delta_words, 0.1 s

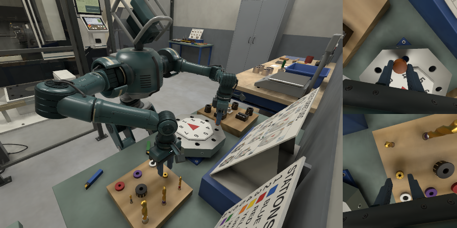R -4 478 397, 0 100 0, -71 0 -70, 36. L 253 421 660, 0 100 0, -26 0 -96, 31. Base. Camera 1350, 2 51 86, 100 -4 0

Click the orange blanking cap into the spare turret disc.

R right 0 L left 3 down 7 near 12 tipaway 0 close 31 B500500500
